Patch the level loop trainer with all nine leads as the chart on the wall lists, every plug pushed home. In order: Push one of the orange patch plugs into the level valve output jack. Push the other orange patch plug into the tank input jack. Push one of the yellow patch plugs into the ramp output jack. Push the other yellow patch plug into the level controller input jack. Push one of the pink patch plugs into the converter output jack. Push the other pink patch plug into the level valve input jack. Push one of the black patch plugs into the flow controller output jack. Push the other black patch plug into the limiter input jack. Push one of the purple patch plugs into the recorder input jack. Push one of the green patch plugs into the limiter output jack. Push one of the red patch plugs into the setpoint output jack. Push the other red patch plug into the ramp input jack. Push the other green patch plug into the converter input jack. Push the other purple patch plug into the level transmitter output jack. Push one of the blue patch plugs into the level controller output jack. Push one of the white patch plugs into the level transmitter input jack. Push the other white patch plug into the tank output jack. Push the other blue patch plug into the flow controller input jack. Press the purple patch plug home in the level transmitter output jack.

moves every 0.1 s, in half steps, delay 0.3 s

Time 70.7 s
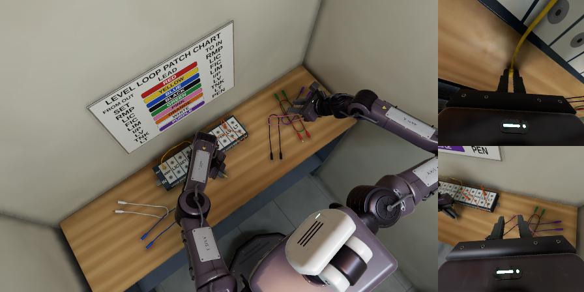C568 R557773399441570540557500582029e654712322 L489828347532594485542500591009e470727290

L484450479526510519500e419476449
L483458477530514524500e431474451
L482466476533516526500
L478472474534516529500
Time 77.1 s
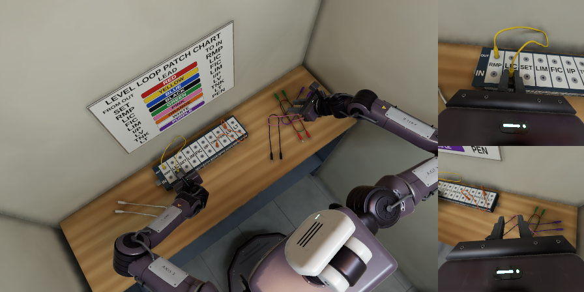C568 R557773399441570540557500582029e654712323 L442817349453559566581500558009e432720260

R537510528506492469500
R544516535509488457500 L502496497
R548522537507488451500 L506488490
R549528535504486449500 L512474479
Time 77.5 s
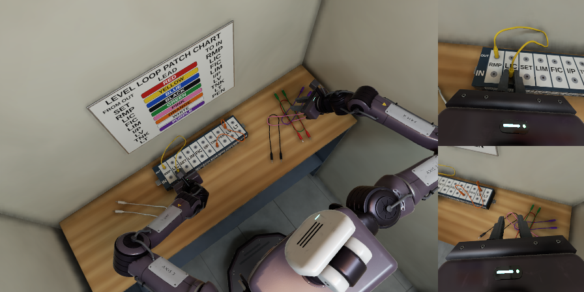C568 R560774402447575540555494583029e654712324 L442817349453559566581500558009e432720260

R546530531501484450500 L524454463
R545532530501484450500 L530434448500500500508
R544536528498484451500 L525418436498504499500
R542538524496484451500e429472558 L511412428497508498500
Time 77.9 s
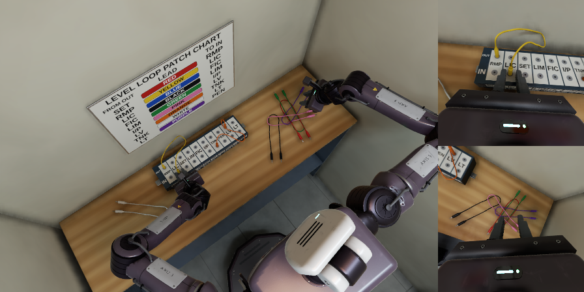C568 R571780410473588539539473588029e647707334 L444814346453559566581500558020e431719258

R540540523493482452500e420476558 L479416425494510499500e467452389
R537540524491482451500 L450426427495512497500e474472349
R532548516489482452500 L433430429495514497500e493492325
R529548514485482454500 L425432429495514497500e511492333
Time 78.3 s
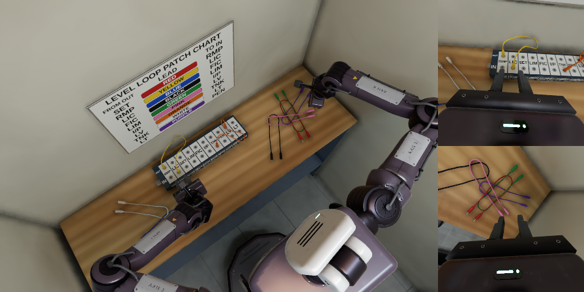C568 R581789417502594534515466593029e635702346 L448796332456561566584501554028e424710244

R529552510482484455500 L425432429495514497500
R526554508482484455500 L429430431495514497500
R520556505479484456500 L429432431495514497500
R517554503477486459500 L428438428495514497500
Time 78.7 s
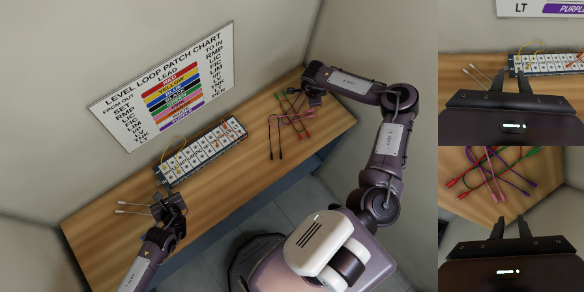C568 R588799421531591526491475596029e616700357 L433780317465565568589501545028e422706209

R509542501484490472500 L423460425495514497500
R504530498492496486500 L425484426495514497500
R504516498499498495500 L437514438497512498500
R504506498 L452536451497508498500
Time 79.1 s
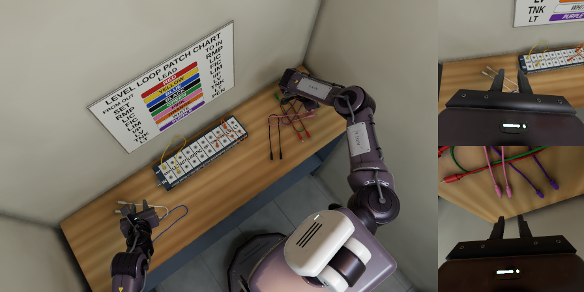C568 R592812423556581517476497597029e590710363 L417767302474568569594501535028e434708181

R503500499500500500500 L468536468498504499500
L483524481500502500500e502508501
L492512491
hold
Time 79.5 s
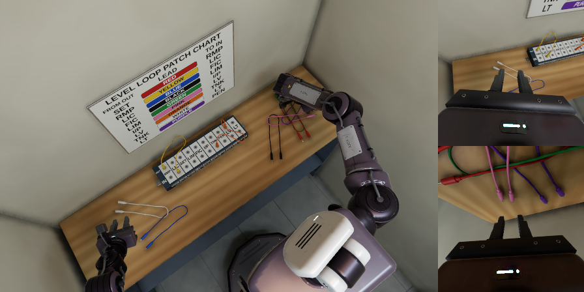C568 R592815422559579516474500597029e583716362 L404770291480570568596500528028e441710172

L502500497
hold
hold
hold
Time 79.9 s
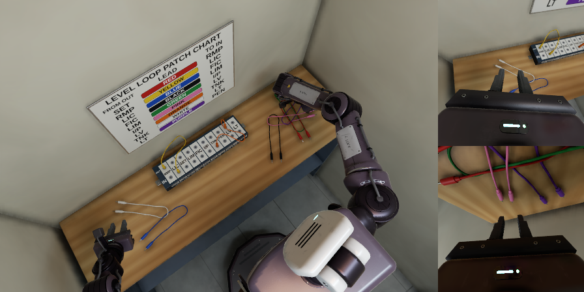C568 R592815423560579516474500597029e583716362 L401773288481570569596500527028e442711171

hold
L503500499
R504500498 L503500502
R505500499 L504500505
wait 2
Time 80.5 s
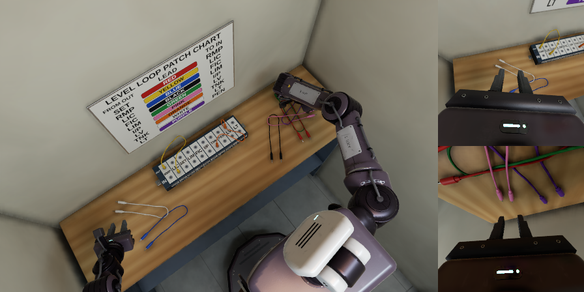C568 R592815423559579516474500597029e583716362 L401774288481570569596500527028e442711171

hold
R497508498500496500493
R492518498500492500500
R491530499500492500500e489530491
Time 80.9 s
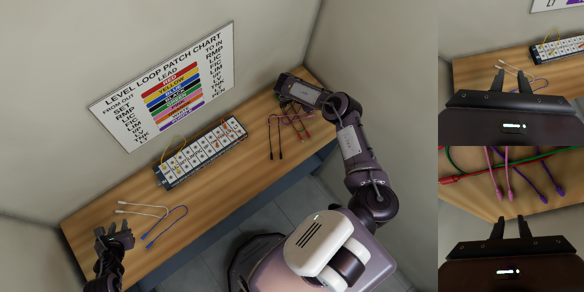C568 R593815423559579516474500597029e583716362 L402774289481570569596500527028e441711171

R493540500502494501500
R497546498502496501500
R498544499500496500500
R501532498
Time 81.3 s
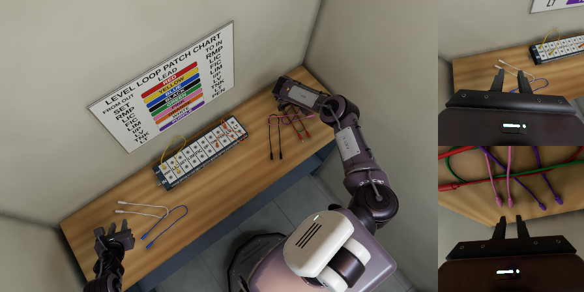C568 R591820423559579518470500595022e582719361 L402774289481570569596500527028e441711171

R501520498e487532486
R504510498
R504506498501500503478
R504506498499500502500
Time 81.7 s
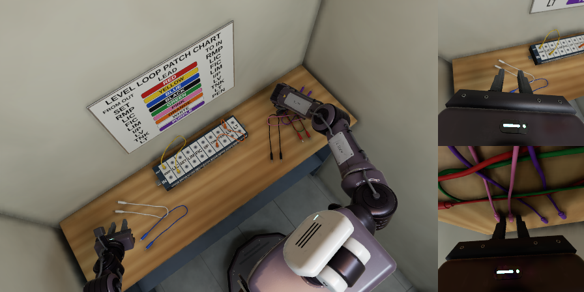C568 R590828423558579520468500595022e577728359 L402774289481570569596500527028e441711171

hold
hold
hold
hold
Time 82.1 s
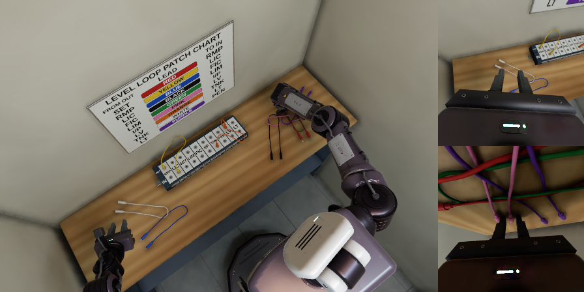C568 R590829423558579520468500595022e577730358 L401774289481570569596500527028e441711171

hold
hold
hold
R502486497502500501500
R502462497504502505500
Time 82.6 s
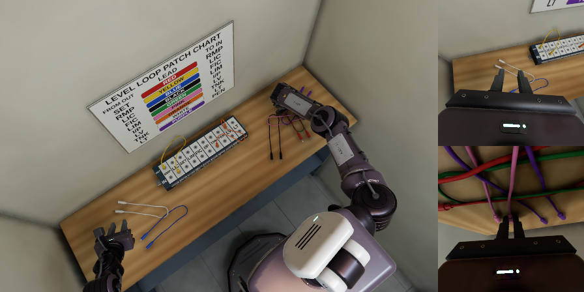C568 R590829423558579520468500595010e577730358 L401774289481570569596500527028e441711172

R498424499510506510500
R491396495518510517500
R480382491524514526500
R469380489529518533500
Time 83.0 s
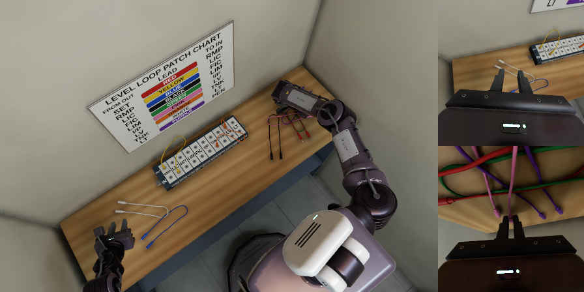C568 R589824423557579521469497595010e581725360 L401774289481570569596500527028e441711171

R460380486529520538500
R455382486528520539500
R452382486527522541500e565460475
R453382485524522542500e554458474
